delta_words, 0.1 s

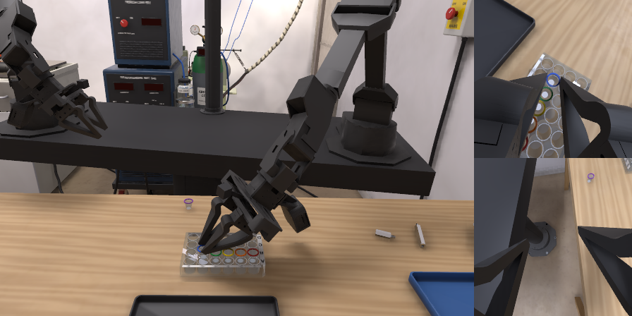R -290 242 683, 63 77 6, 17 -6 -98, 66. L -35 331 422, -64 74 -21, -32 -1 95, 18. Camera 364, 1 40 92, 100 -3 0

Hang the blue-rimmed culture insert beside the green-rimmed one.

R right 0 tipaway 0 L open 15
